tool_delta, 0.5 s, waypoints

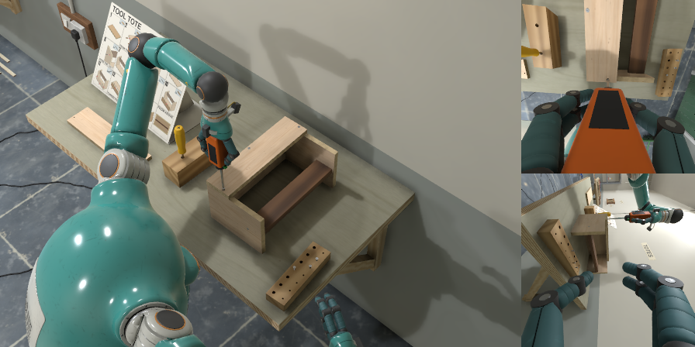R 106 1449 834, -32 -2 95, -1 -100 -2, 41, tips 0 -30 145, 12 28 147, -12 28 147. L -142 1304 1192, 0 100 0, 74 0 -67, 35, tips 0 26 144, 12 -26 146, -12 -26 145. Base. Camera 1605, -2 76 65, 100 3 0

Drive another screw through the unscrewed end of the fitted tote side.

R498500500499500501501t500500501i500500500m500500500 L501499516500499501485t500464483i500529490m500530490 B500500500
